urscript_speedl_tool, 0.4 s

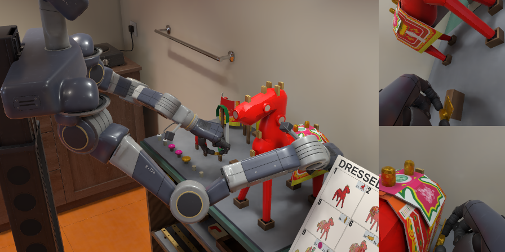R 339 676 1096, -4 87 50, 84 -24 49, 6, tips 17 32 106, 18 61 109, 6 45 62, -10 43 56, -22 42 51. L 70 746 1314, 30 93 20, -90 21 38, 7, tips 18 -31 106, 18 -62 109, 7 -45 63, -10 -42 57, -22 -42 51. Base. Camera 832, -2 44 90, 100 4 0

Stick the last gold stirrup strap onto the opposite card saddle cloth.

speedl(in_tool([0.000, -0.001, 0.000, 0.00, 0.00, 0.00]), a=5) # right
rq_move(255) # right
set_thumb([0.000, 0.000, 0.000]) # right
set_index([0.000, 0.000, 0.000]) # right
set_middle([0.000, 0.000, 0.000]) # right
set_ring([0.000, 0.000, 0.000]) # right
set_little([0.000, 0.000, 0.000]) # right
speedl(in_tool([-0.009, -0.102, -0.013, -0.02, 0.48, -0.51]), a=5) # left
rq_move(255) # left
set_thumb([0.000, 0.000, 0.000]) # left
set_index([0.000, 0.000, 0.000]) # left
set_middle([0.000, 0.000, 0.000]) # left
set_ring([0.001, -0.004, -0.002]) # left
set_little([-0.001, -0.001, -0.003]) # left
set_base([0.000, 0.000, 0.000])
